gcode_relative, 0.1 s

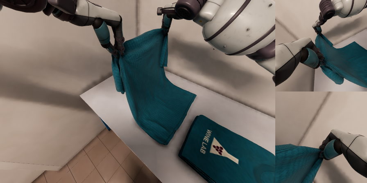R 850 -156 392, 48 0 -88, 88 0 48, 0, tips 21 48 154, 30 63 155, 4 59 153. L 573 79 393, 21 -14 -97, -80 55 -25, 0, tips 23 -48 154, 31 -67 156, 6 -61 153. Base. Head 0 49. Camera 225 0 555, 66 0 -75, 0 -100 0

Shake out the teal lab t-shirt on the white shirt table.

T1 G91 G1 X1.9 Y1.1 Z-3.1 A0.0 B0.3 C0.3 S0.0
T2 G91 G1 X2.6 Y1.4 Z-3.6 A0.2 B0.2 C0.2 S0.0
